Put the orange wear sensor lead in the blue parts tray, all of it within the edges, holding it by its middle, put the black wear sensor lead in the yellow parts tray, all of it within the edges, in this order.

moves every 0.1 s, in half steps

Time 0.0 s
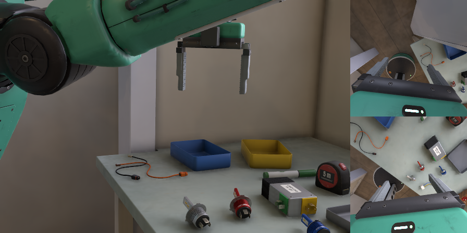C510 R519528463500600500596500472110e547469374 L444519545500600500596500472110e353477532

R497498497 L496498498
R499498498
R502500499501502502500
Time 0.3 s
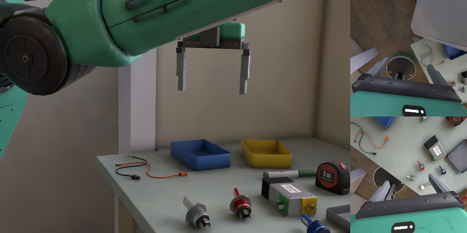C510 R519528462500600500596500472110e547470374 L444519545500600500596500472110e353477532

R504506499501504502500 L499498498
R510512499503506503500
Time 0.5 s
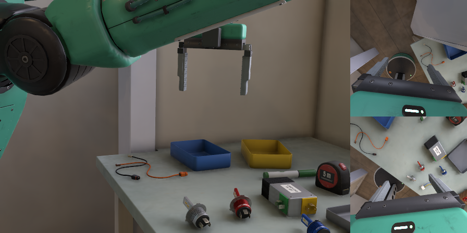C510 R519528463499600500596501470110e548471374 L444519545500600500596500472110e353477532

R513518499504508507500e512542495
R515524502505510509500e516556494
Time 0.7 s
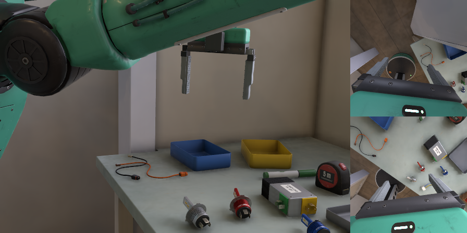C510 R521530463497600501595504468110e549475373 L444519545500600500596500472110e353477532

R514532507505510509500e517562498
R512538511505512512500e517568504
